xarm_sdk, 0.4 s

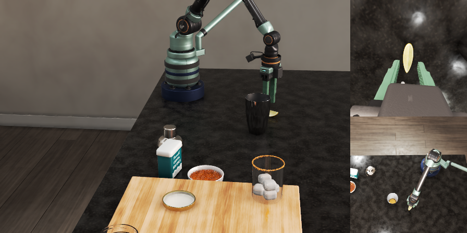R 382 107 57, -1 0 -100, 24 -97 0, 35. Camera 1680 -1213 781, -76 53 -39, 58 81 -3
arm.set_servo_cartesian([381.6, 106.9, 56.9, 180.0, 0.5, 13.9])
arm.set_gripper_position(376)

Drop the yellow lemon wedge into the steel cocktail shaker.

arm.set_servo_cartesian([383.5, 108.1, 37.1, 180.0, 0.4, 14.2])
